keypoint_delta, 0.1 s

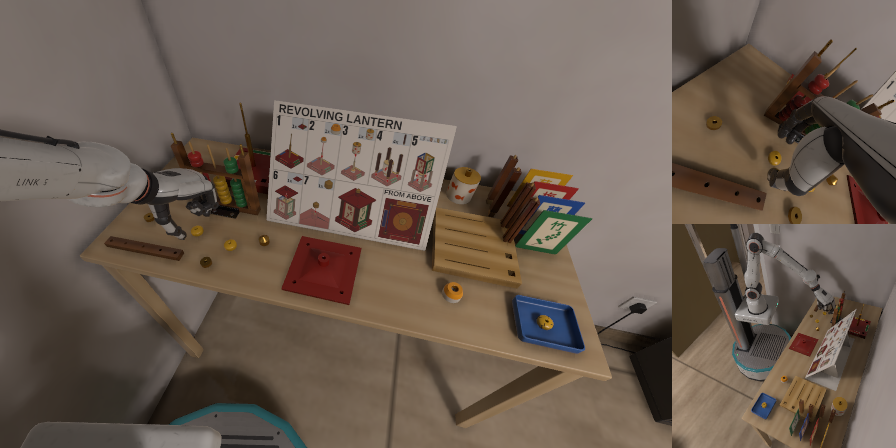R -337 575 504, 1 100 0, 32 0 95, 62, tips 21 25 176, 33 108 178, 9 107 178, -14 57 94, -30 55 84. Camera 622, 2 75 66, 100 -3 0

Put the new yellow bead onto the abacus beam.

R500501499502500506498500494t500505500i500495500m500495500r500500500l500500500
